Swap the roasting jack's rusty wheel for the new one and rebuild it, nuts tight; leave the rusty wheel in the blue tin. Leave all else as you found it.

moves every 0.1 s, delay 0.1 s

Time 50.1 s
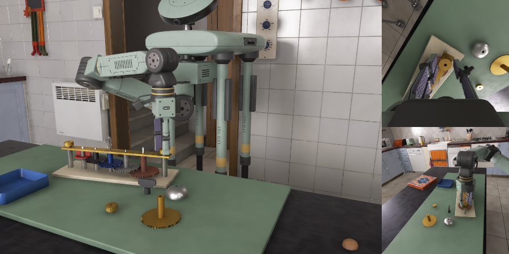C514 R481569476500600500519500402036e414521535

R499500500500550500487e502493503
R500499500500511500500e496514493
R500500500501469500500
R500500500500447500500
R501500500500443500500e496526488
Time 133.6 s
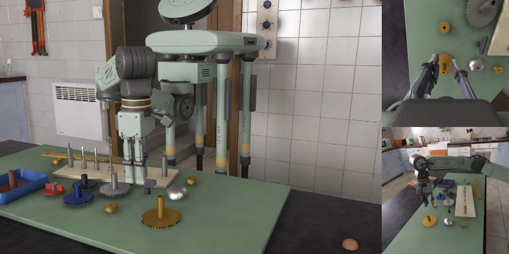C514 R474569423500600500524500597029e441530503

R519512494
R507508497
R502503499
hold
hold
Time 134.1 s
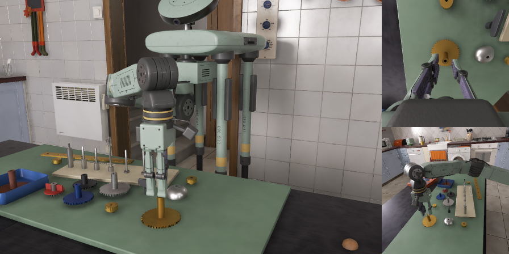C514 R484574419500600500524500597029e446532499

R500507500
R501514500
R500521501
R500523501
R500519500
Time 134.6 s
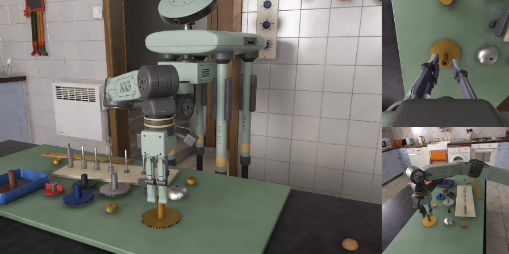C514 R484579419500600500524500597029e445534499

R500511500500500500471
R500505500
R500503500
hold
R500500500
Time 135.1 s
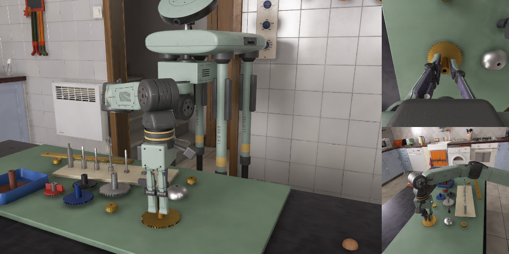C514 R484585420500600500524500597017e443537499

hold
hold
hold
hold
R499490502
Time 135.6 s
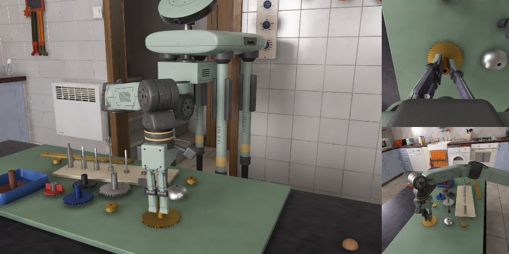C514 R484585420500600500524500597015e443537499

R498479506
R495467518
R491461531
R488465540
R487472545
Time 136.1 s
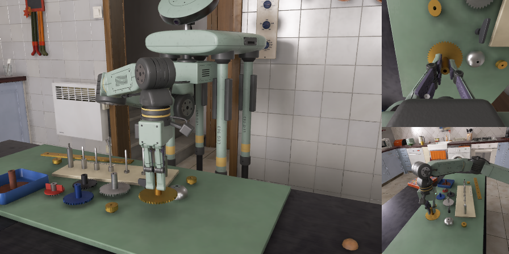C514 R481572428500600499524501597015e438531504

R486477548
R486479548
R486481548
R486482549
R485483550
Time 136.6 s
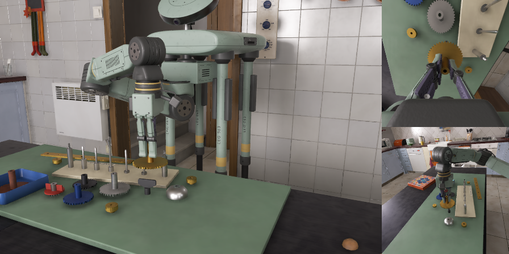C514 R473562453500600499524501597015e422525521

R485486550e475500537
R485490549e477503537
R487495545e480504535
R491502532e486504526
R495507518
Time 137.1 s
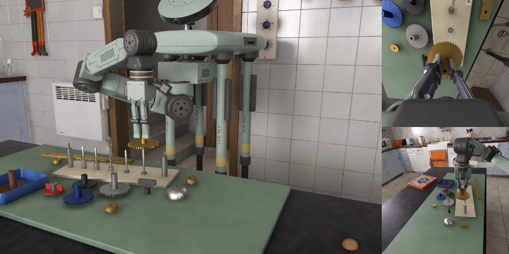C514 R466558477500600499524501597015e409525540

hold
R500501502
hold
hold
R500501500
R500505501
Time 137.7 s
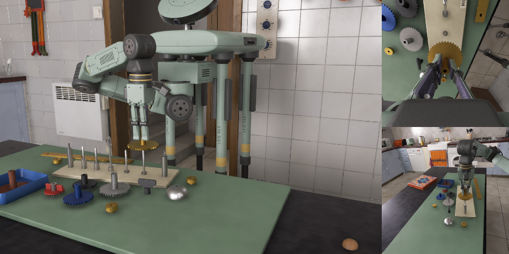C514 R465560480500600500524500597015e407526544

R500512501
R500517500
R500526500
R500531500
R500530501
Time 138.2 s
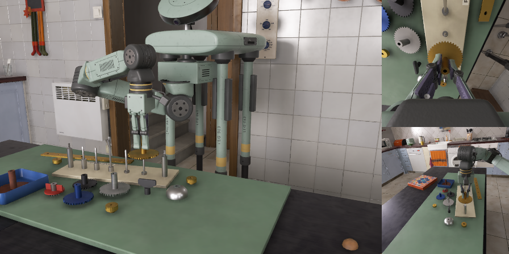C514 R465569480500600500524500597015e405530544

R500525500
R500516500
R500508500
R500502501
hold
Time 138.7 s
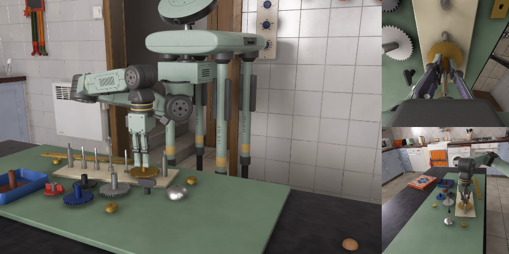C514 R465581480500600500524500597015e403536544

hold
R500498500
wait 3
R500499500500500500514
R500501500
hold
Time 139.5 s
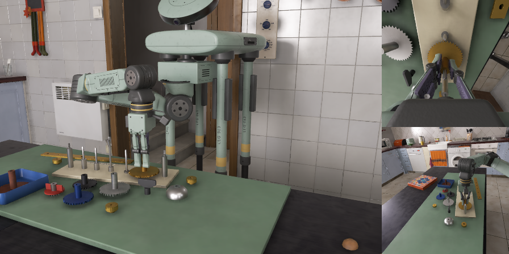C514 R465581480500600500524500597018e403536544

hold
hold
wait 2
R500489500
R500476500
R499461499
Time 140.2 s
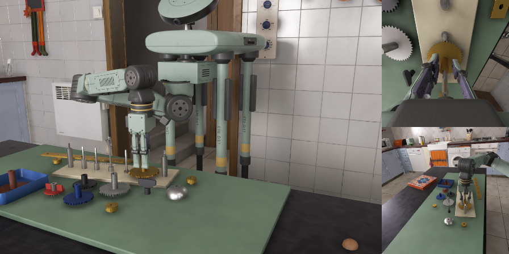C514 R465580480500600500524500597029e404535544

R497454495
R489462481
R481478467
R475498459
R474511456
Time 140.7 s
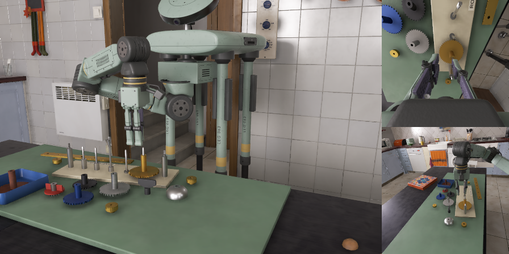C514 R461561473500600500524500597029e408527541

R476521459
R479526465e506502488
R486526477e503499495
R494519489e500502499
R498512496
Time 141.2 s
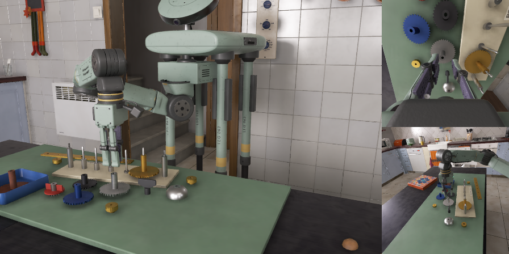C514 R450571454500600501524499597029e411529533

hold
hold
hold
R500507500
R500514501
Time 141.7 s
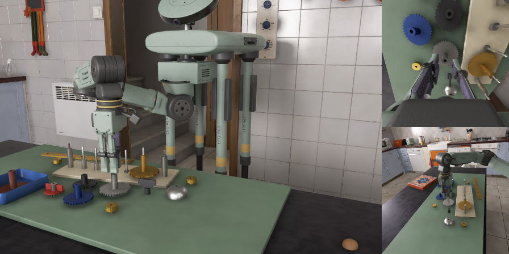C514 R449574453500600500524500597029e411530533

R500521501
R500524501
R500519500
R500511500500500500471
R500505500
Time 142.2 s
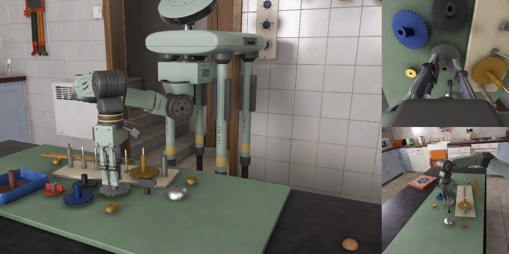C514 R449583453500600500524500597029e409535533

hold
hold
hold
hold
hold
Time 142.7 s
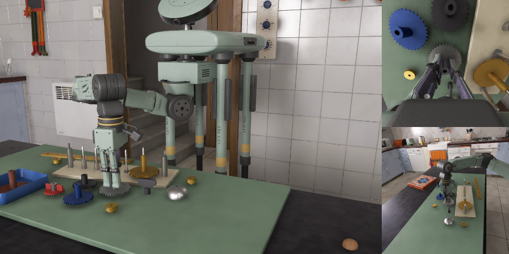C514 R449585453500600500524500597016e409536533

hold
R501491500
R501480502
R501465507
R501456514
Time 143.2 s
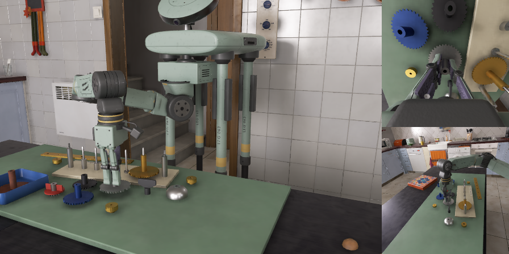C514 R449582453500600500524500597015e409534533

R502456523
R502464532
R502472540
R503480543
R503489543
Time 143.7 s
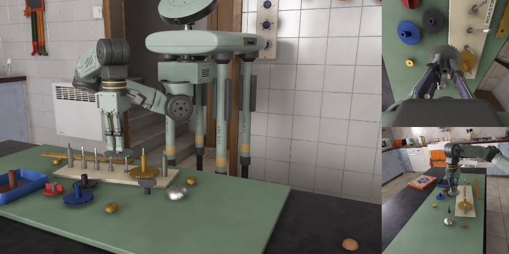C514 R450562467500600500524501597015e408524544

R503497540
R502505528
R501509513
R501507503
R500502501
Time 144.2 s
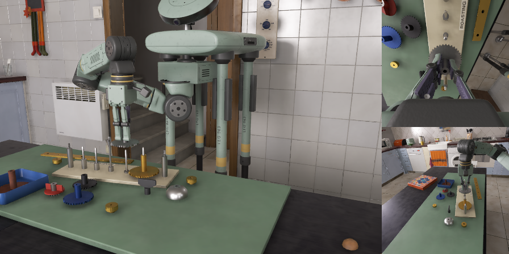C514 R451562483500600500524500597015e403525556

hold
hold
R500502500
R499505500
R499509500
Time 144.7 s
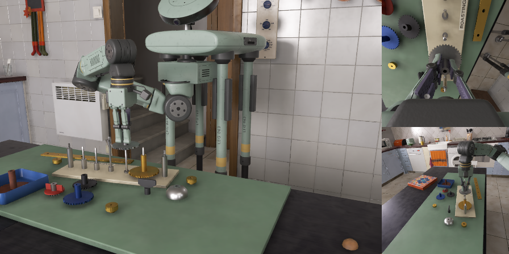C514 R451564484500600500524500597015e403525556

R499513500
R500522500
R500528500
R500528500
R500521500
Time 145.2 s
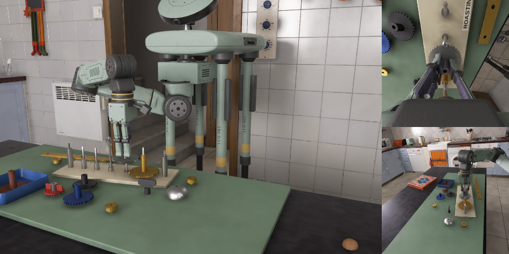C514 R451575484500600500524500597015e401530557

R500514500
R500508500
hold
hold
R500498500
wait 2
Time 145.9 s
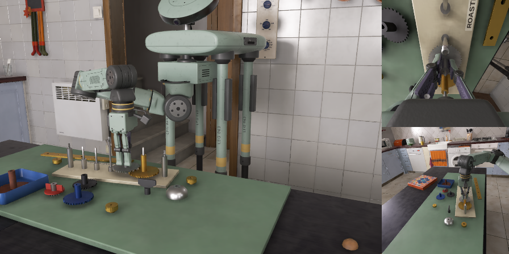C514 R451581484500600500524500597015e400534557

hold
R500501500500500500514
hold
hold
R500501501
hold
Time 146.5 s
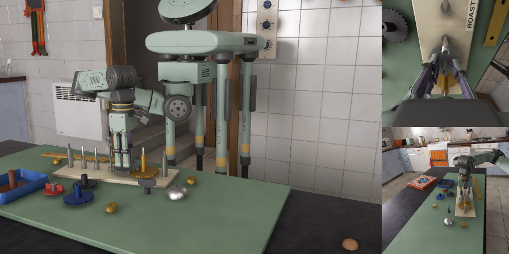C514 R451581484500600500524500597029e400534557

hold
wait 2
R500487500
R500474499
R498459495
R494455488
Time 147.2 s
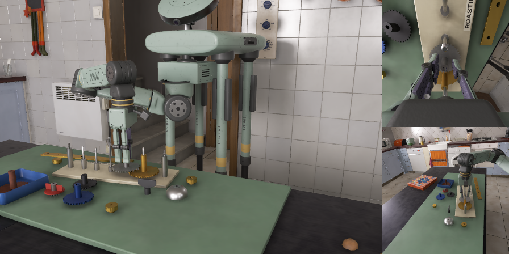C514 R451576484500600500524500597029e401531557

R487468473
R479487459
R475502451
R475508450
R475510450
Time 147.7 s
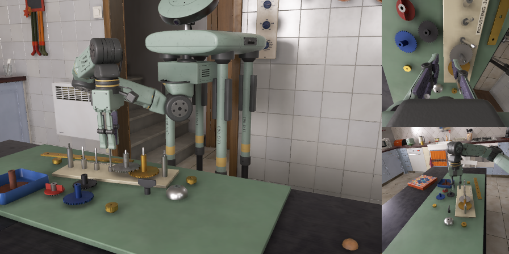C514 R443563468500600501524499597029e406526546

R474512450
R475517452
R479522459
R485523471
R493521486
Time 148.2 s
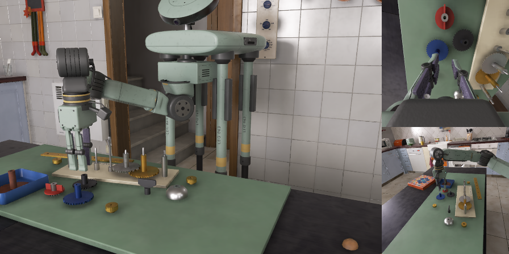C514 R431570443501600501524499597029e414531528

R497513495
R499505499
R500501500499500500500
hold
R500502500
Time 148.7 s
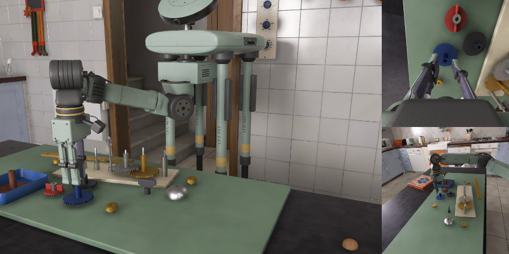C514 R429576439500600500524500597029e414534526

R500511500
R500521501
R500523501
R500517500500500500471
R500510500
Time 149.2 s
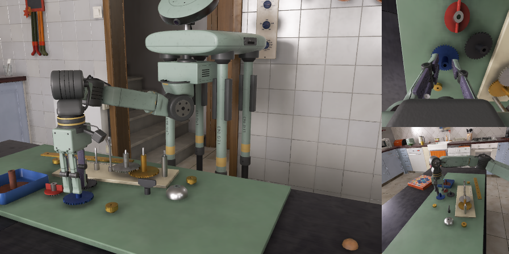C514 R429583440500600500524500597029e412537527

R500504500
hold
R500500500
hold
hold
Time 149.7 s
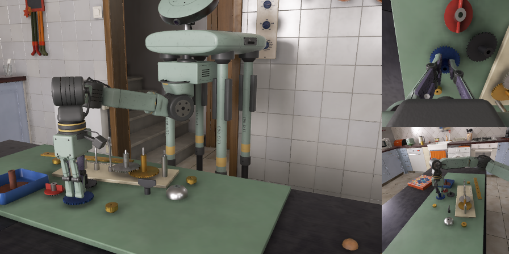C514 R429585440500600500524500597015e412538527

hold
hold
R500488501
R500475503
R502459509
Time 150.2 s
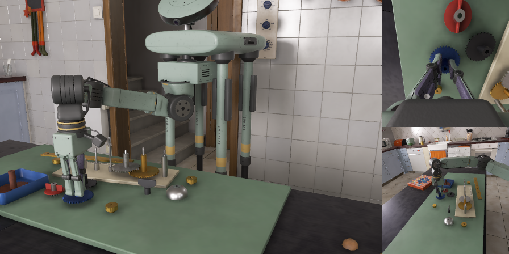C514 R429583440500600500524500597015e412538527

R504449517
R506450527
R507457535
R508466543
R510472548
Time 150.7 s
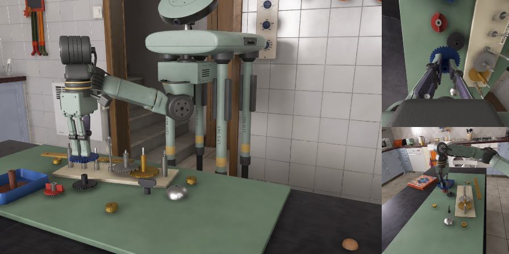C514 R432560453500600500524500597015e411527535

R511478551
R511483552
R510489551
R510495547
R507503534
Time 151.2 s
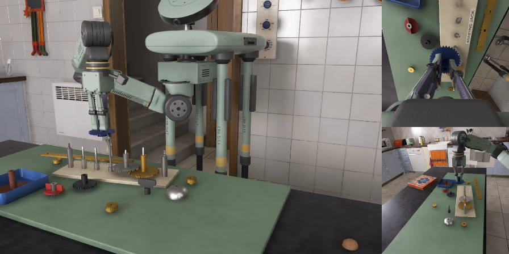C514 R437552479500600499524501597015e405521556

R504508519
R501507507
R501502502
hold
hold
R500502500
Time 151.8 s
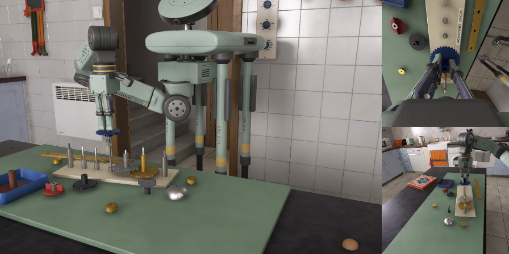C514 R438554487500600500524500597015e402523564

R500507501
R500516501
R500523500
R500531500
R500536500
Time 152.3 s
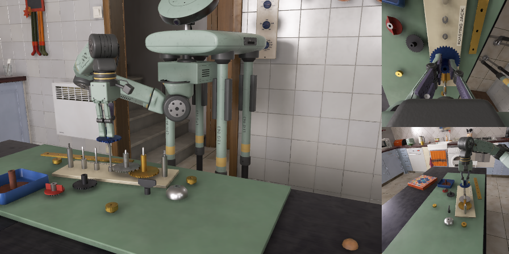C514 R438561487500600500524500597015e401527565

R500536501
R500532500
R500520500
R500510500
R500503501
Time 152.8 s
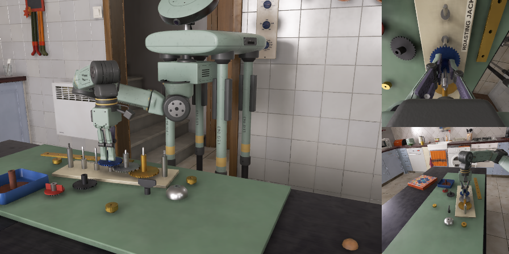C514 R438579487500600500524500597015e398535566

hold
R500500500
hold
R500499500
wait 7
R500499500500500500514
R500501500
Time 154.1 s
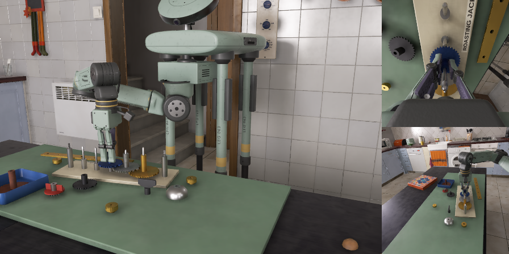C514 R438579487500600500524500597015e398535566

hold
hold
R500501500
hold
hold
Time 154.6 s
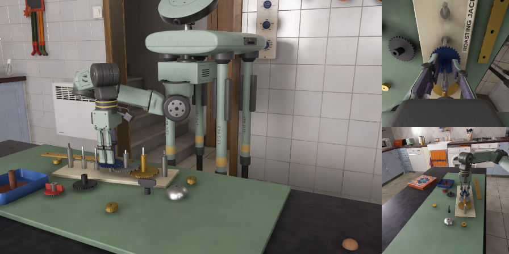C514 R438580487500600500524500597029e398536566

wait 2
R500488500
R500475500
R500461500
R499453499
R497451492
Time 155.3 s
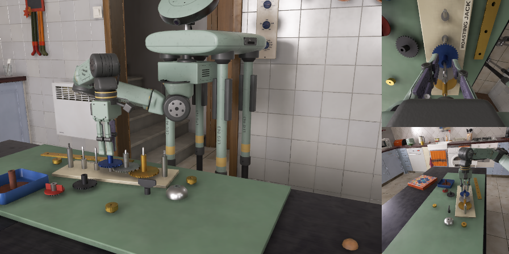C514 R438571487500600500524500597029e399531566

R493459483
R487485471
R482512462
R479527456
R480530459
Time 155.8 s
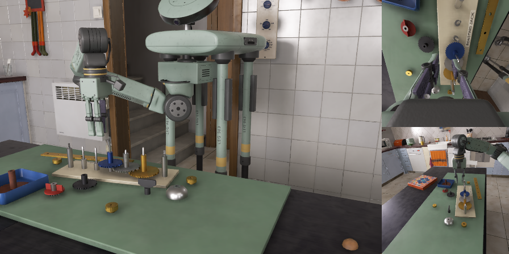C514 R433557476501600500524500597029e403525556

R484536467
R489541478
R494536488
R498524495
R500512499
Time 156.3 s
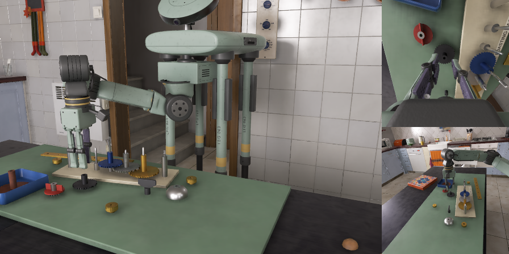C514 R426575461501600501524499597029e404534546

hold
hold
R500500500
R500502500
R500509500
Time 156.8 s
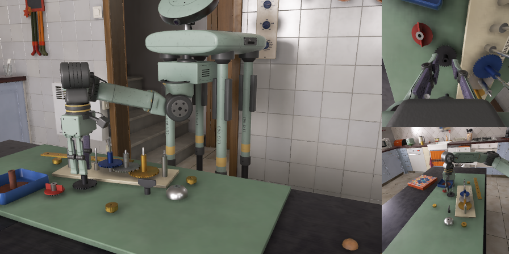C514 R426578461500600500524500597029e403535546

R500517501
R500518501
R500515500500500500471
R500508500
hold
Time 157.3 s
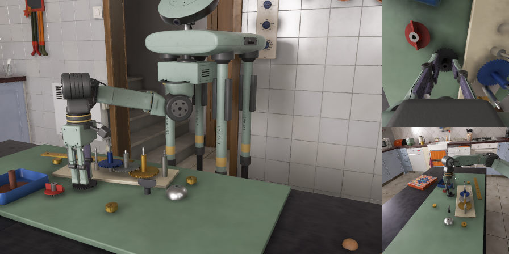C514 R426585461500600500524500597028e402538547

hold
R500500500
hold
hold
hold
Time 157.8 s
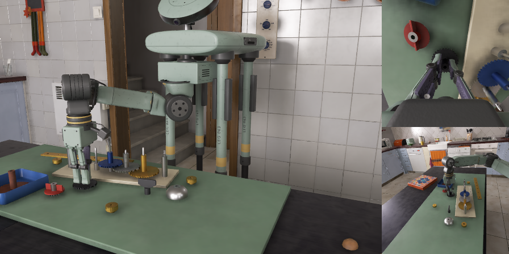C514 R426586461500600500524500597015e402539547

hold
R500488501
R500474503
R500458511
R500451521
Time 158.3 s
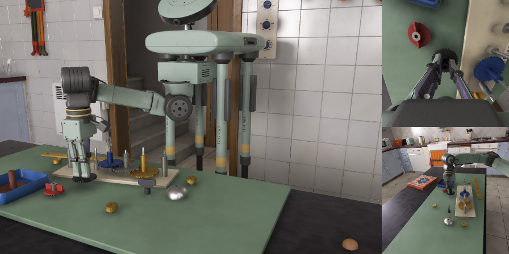C514 R426579462500600500524500597015e402536547

R501455534
R501464544
R501478549
R501488549e496492545
R501501534e500490537
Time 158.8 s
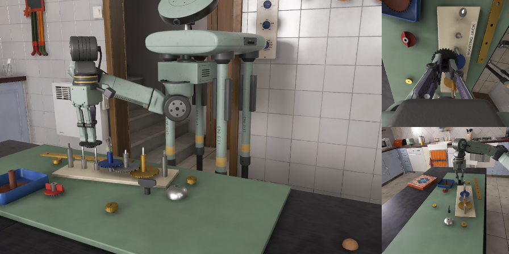C514 R426561482500600499524501597015e401528563

R501509519e501494523
R501509507e500499509
R500503502
hold
hold
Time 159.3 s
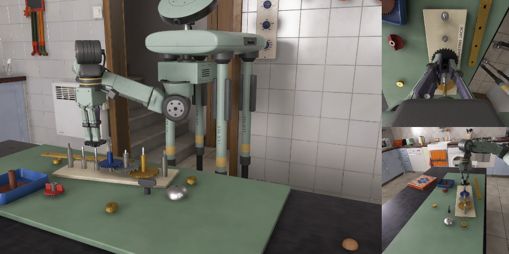C514 R427564490500600500524500597015e401525573

R500502500
R500506500
R500513500
R500518500
R500523500
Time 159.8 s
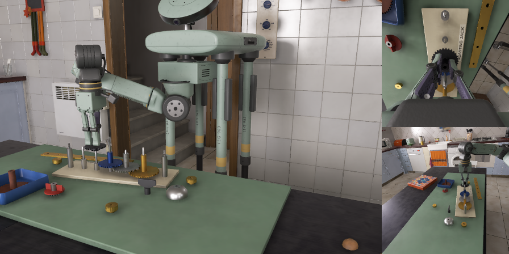C514 R426568490500600500524500597015e400527574

R500524500
R500518500
R500509501
R500503501
hold
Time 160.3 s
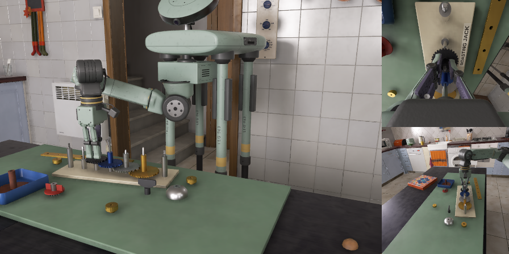C514 R426577490500600500524500597015e398532574

hold
R500499500
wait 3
R500501500500500500514
hold
R500501500
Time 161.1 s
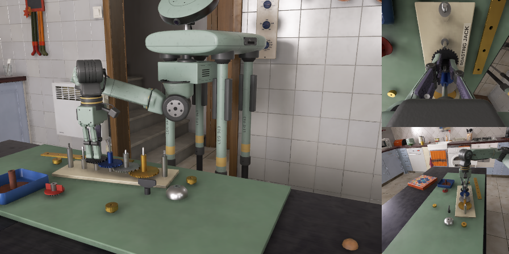C514 R426578490500600500524500597019e398532574

hold
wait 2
R500500500500501500500
hold
hold
R500490500
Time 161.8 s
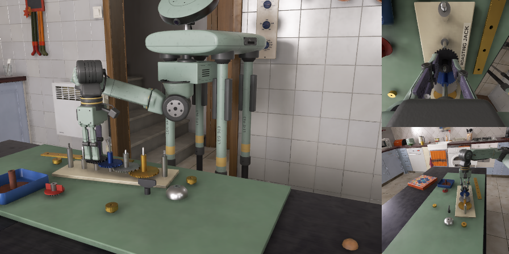C514 R426578490500600500525500597029e398532574

R499479499
R497467494
R494463486
R488476472
R483497461
